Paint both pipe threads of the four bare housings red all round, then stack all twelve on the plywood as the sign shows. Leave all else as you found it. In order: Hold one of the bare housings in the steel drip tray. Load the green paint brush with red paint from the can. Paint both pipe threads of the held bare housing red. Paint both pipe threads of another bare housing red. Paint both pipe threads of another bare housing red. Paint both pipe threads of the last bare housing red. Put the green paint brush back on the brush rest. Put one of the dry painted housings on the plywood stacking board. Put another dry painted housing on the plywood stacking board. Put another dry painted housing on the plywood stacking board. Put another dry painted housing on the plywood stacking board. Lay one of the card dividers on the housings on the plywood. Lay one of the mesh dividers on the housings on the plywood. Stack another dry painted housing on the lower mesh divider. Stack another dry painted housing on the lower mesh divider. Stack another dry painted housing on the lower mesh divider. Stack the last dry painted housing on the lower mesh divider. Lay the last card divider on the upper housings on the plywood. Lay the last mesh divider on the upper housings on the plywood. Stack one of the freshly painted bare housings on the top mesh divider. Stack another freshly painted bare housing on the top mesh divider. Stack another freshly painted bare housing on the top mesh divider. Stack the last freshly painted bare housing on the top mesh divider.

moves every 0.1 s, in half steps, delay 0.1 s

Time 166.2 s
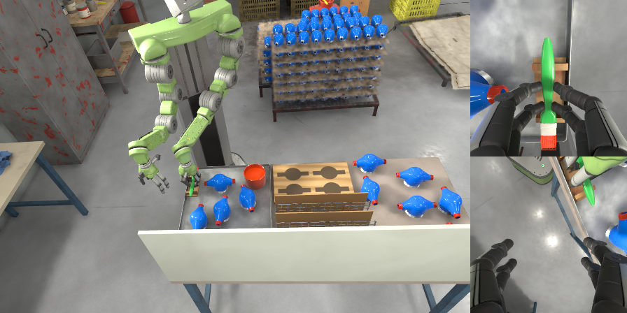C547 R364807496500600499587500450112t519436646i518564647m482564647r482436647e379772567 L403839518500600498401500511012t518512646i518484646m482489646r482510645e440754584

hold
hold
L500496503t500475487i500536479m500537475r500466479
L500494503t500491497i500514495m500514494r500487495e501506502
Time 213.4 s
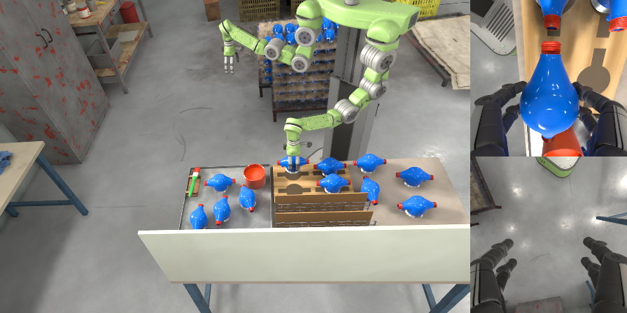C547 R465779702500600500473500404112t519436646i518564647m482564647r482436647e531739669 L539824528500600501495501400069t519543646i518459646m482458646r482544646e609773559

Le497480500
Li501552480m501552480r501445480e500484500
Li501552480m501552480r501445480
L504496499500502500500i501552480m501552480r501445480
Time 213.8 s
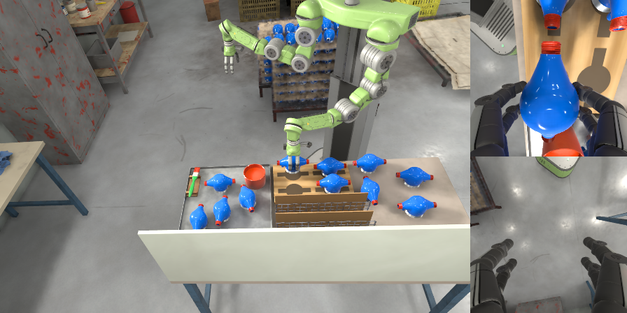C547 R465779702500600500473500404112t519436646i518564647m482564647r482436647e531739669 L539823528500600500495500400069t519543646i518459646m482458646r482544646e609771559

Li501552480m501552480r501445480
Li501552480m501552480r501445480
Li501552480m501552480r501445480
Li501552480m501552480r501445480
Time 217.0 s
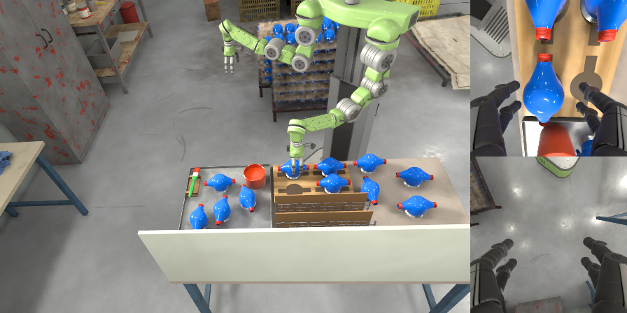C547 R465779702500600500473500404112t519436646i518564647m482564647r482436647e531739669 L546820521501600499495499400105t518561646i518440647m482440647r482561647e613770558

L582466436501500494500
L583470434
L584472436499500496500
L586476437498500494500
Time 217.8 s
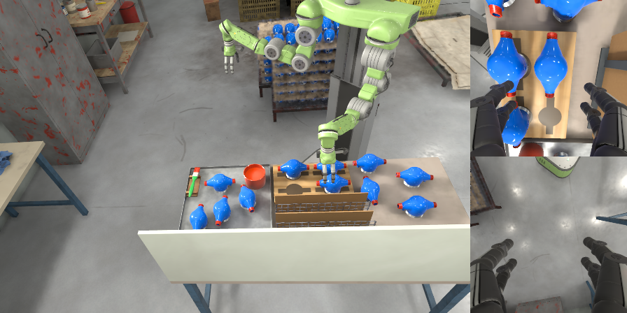C547 R465779702500600500473500404112t519436646i518564647m482564647r482436647e531739669 L580809495508600500495500400112t518564646i518436647m482437647r482564647e623766553

L594486446499500496500
L596488447498500494500
L594490449498500494500
L595492450498500494500
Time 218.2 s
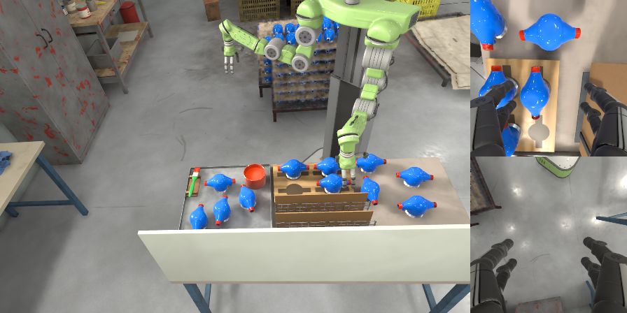C547 R465779702500600500473500404112t519436646i518564647m482564647r482436647e531739669 L600807484510599500495500400112t518564646i518436647m482437647r482564647e627766549

L598494453499500496500
L599498455499500496500
L599498458498500494500
L601502461498500494500
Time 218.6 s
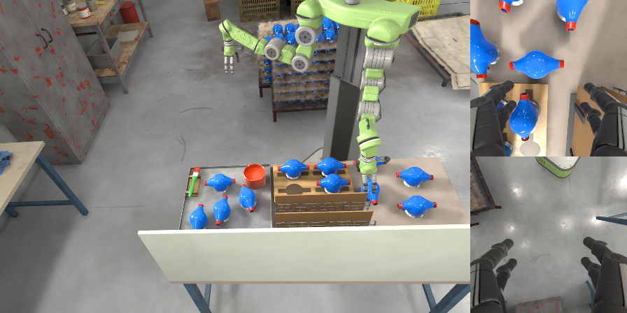C547 R465779702500600500473500404112t519436646i518564647m482564647r482436647e531739669 L620806474513599500495500400112t518564646i518436647m482437647r482564647e632767544

L602504463498500494500
L601506464499500496500
L602510465499500496500
L603516470498500494500
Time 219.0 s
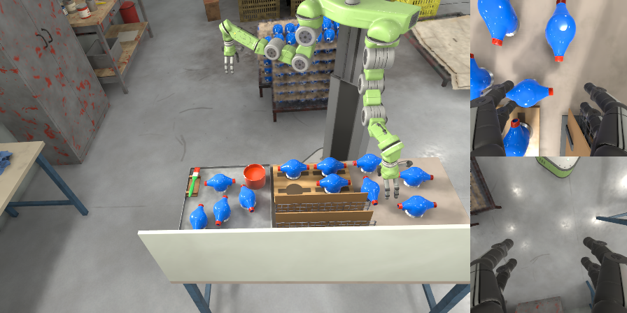C547 R465779702500600500473500404112t519436646i518564647m482564647r482436647e531739669 L644807465516599500495500400112t518564646i518436647m482437647r482564647e637769538

L602522473498500494500
L595530476498500494500
L584540482
L566542488499500496500
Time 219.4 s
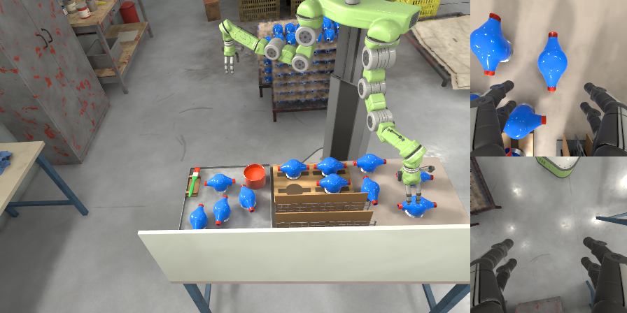C547 R465779702500600500473500404112t519436646i518564647m482564647r482436647e531739669 L661812460519598499495500400112t518564646i518436647m482437647r482564647e643772534

L540538493
L518528497
Le500478513
L501502502
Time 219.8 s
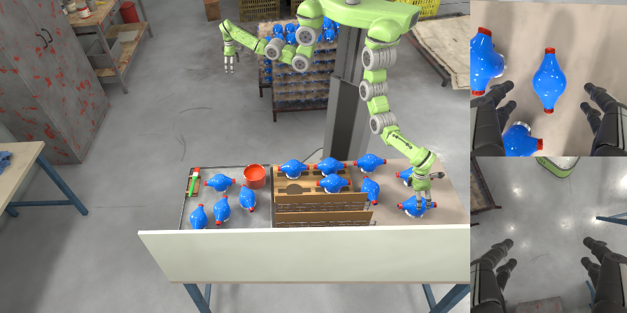C547 R465779702500600500473500404112t519436646i518564647m482564647r482436647e531739669 L669819459520598500495501400112t518564646i518436647m482437647r482564647e645774534

hold
hold
hold
hold
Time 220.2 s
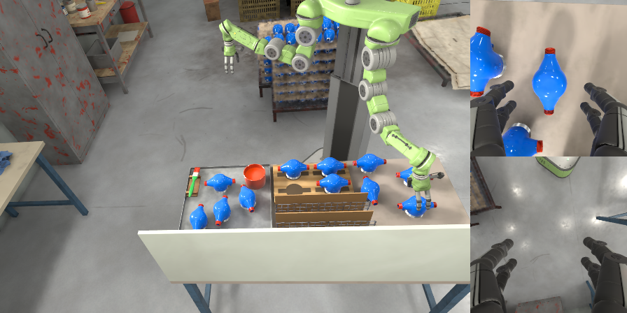C547 R465779702500600500473500404112t519436646i518564647m482564647r482436647e531739669 L669819459521598499495500400112t518564646i518436647m482437647r482564647e645774534

hold
hold
L500500500
hold
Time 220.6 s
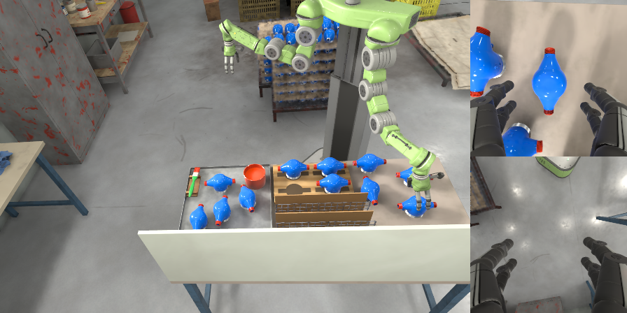C547 R465779702500600500473500404112t519436646i518564647m482564647r482436647e531739669 L669819459521598499495500400112t518564646i518436647m482437647r482564647e645774534

hold
hold
L503510500t500493500i500505500m500505500r500495500
L507524500t500487500i500511500m500511500r500489500
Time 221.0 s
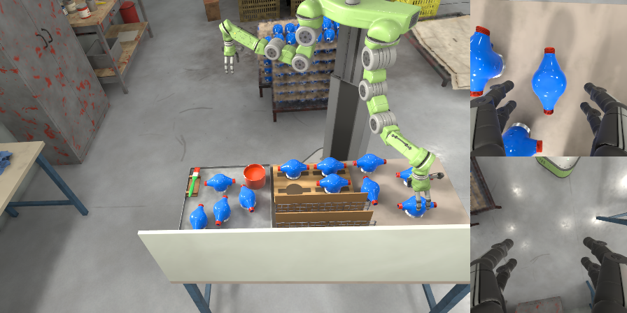C547 R465779702500600500473500404112t519436646i518564647m482564647r482436647e531739669 L669820459521598499495500400110t518563646i518437647m482437647r482563647e645774534

L510544500t500487500i500511500m500511500r500489500
L512558499i500511500m500511500r500489500
L513564500t500496500i500512500m500511500r500489500
L514560499t500497500i500512500m500512500r500489500
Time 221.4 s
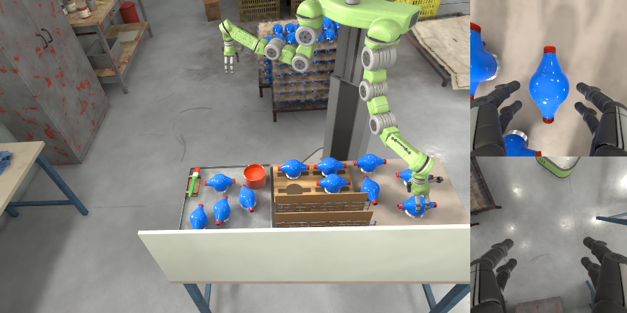C547 R465779702500600500473500404112t519436646i518564647m482564647r482436647e531739669 L671829458521598500495501400085t518550646i518449647m482449647r482551647e645776534

L511546502t500495500i500510500m500510500r500489500
L508530501497500500500t500493500i500500499m500505500r500495500
L504516499t500492500i500499500m500499500r500500499
Lt500498500i500510499m500510499r500490499
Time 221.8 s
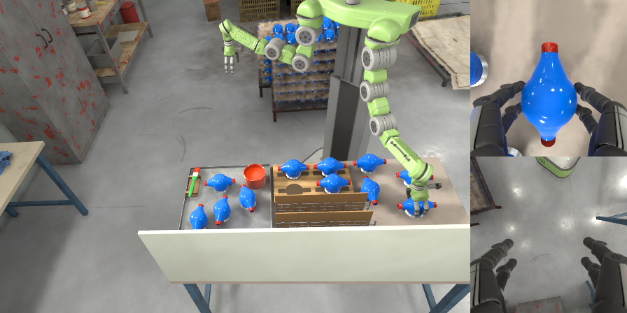C547 R465779702500600500473500404112t519436646i518564647m482564647r482436647e531739669 L672838458521598499495500400074t518545646i518454646m482455647r482545647e646778535

Lt500484498i500533494m500533493r500468494
Lt500470494i500551484m500552483r500451485
Lt500465491i500554480m500555479r500446480
Lt500465491r500445480
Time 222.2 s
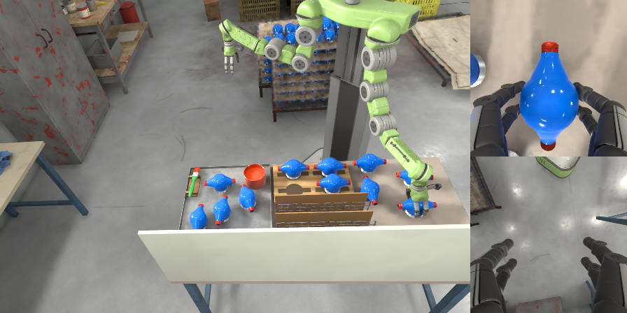C547 R465779702500600500473500404112t519436646i518564647m482564647r482436647e531739669 L672838458521598498495500400070t519544646i518458646m482458646r482544646e646778535

Lm500553480
hold
hold
L500484503
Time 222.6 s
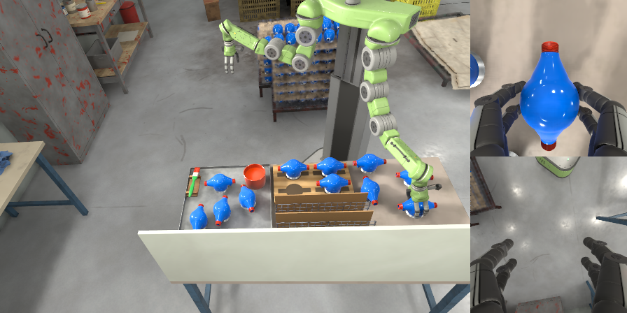C547 R465779702500600500473500404112t519436646i518564647m482564647r482436647e531739669 L672838458521598499495500400069t519544646i518458646m482458646r482544646e646778535

L498466504
L482444506
L461432512
L437426520
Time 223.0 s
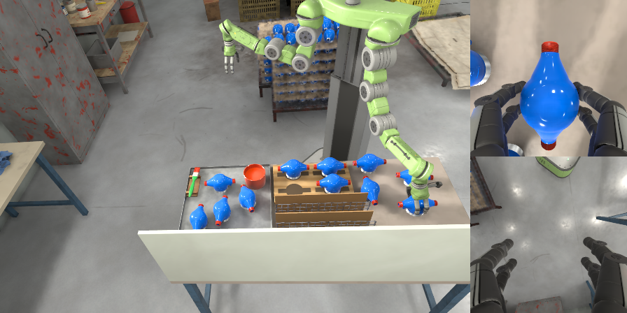C547 R465779702500600500473500404112t519436646i518564647m482564647r482436647e531739669 L670832459521598499495500400069t519544646i518458646m482458646r482544646e644777537

L420430523
L408440527
L405448530
L405454530
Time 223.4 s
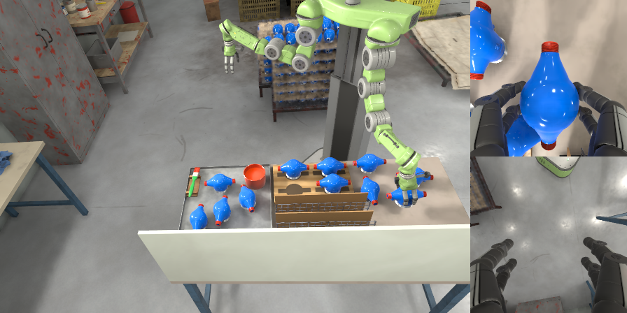C547 R465779702500600500473500404112t519436646i518564647m482564647r482436647e531739669 L650818465521598498495499400069t519544646i518458646m482458646r482544646e638775541

L402458529
L402462529
L400464531
L399468532
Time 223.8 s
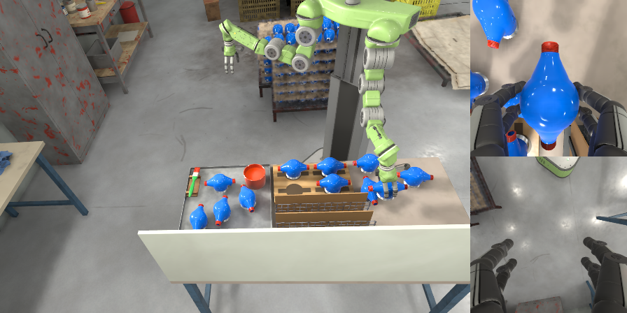C547 R465779702500600500473500404112t519436646i518564647m482564647r482436647e531739669 L630811471521598498495499400069t519544646i518458646m482458646r482544646e632771545

L397470530501500502500
L397472530
L397474530
L397478533
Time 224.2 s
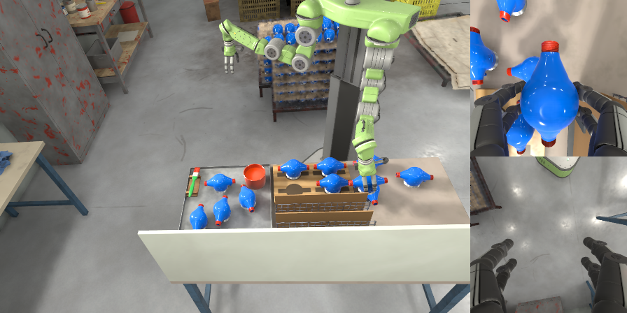C547 R465779702500600500473500404112t519436646i518564647m482564647r482436647e531739669 L611807477521598498495499400069t520544646i518458646m482459646r482543646e626764546

L397480533
L397482533
L397486530
L397490530
